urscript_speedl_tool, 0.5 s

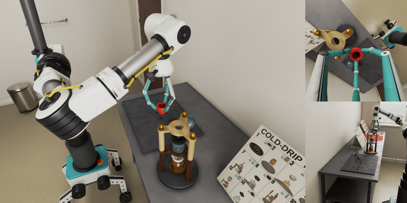R 15 418 566, -1 100 1, -57 -1 82, 37, tips 0 -24 198, 21 12 199, -23 14 199. Base. Camera 1497, -3 57 82, 100 5 0

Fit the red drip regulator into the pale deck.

speedl(in_tool([-0.012, -0.130, 0.010, 0.00, 0.00, 0.00]), a=5)
rq_move(222)
set_thumb([0.000, 0.000, 0.000])
set_index([-0.001, 0.003, 0.000])
set_middle([0.003, 0.000, -0.003])
set_base([0.000, 0.000, 0.000])
